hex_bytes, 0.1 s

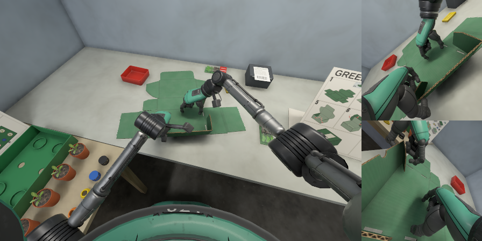R 50 553 448, 0 100 3, -99 0 11, 46, tips 16 5 125, 15 88 125, 6 44 73, -10 40 65, -21 39 58. L -59 517 316, -1 100 0, -8 0 -100, 27, tips 16 -18 107, 16 -76 108, 6 -44 77, -10 -40 66, -22 -39 59. Base. Head 1 51. Camera 570, 0 81 58, 100 0 0

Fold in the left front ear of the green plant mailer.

8008008008008008008048008008008008008008008008008008008008008008007F67EF7F6800800800B95800800800800800800800800800800800800800800800800800800800800
